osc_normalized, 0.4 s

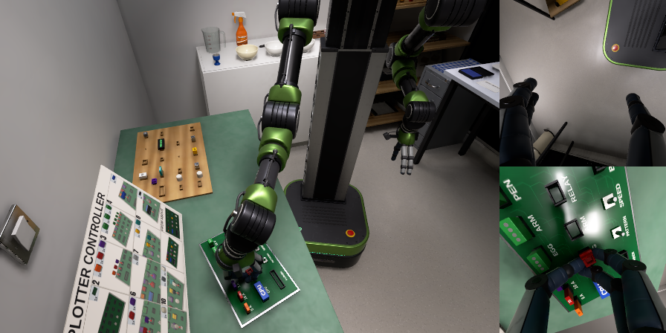R 733 -312 873, -8 19 -98, -32 92 20, 0, tips 0 -5 141, 12 20 147, -12 -2 141. L 163 221 790, 37 0 -93, -93 0 -37, 126, tips 0 75 145, 12 -74 147, -12 -74 147. Base. Camera 1067 -227 1594, -71 -13 -69, -14 99 -4

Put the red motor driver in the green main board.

[0.004, -0.005, 0.062, 0.000, 0.000, 0.000, 1.00, 0.000, -0.145, 0.084, 0.000, 0.196, 0.088, 0.000, 0.061, 0.032, 0.002, -0.001, 0.000, 0.000, 0.000, 0.000, -1.00, 0.000, 0.000, 0.000, 0.000, 0.000, 0.000, 0.000, 0.000, 0.000, 0.000, 0.000, 0.000]
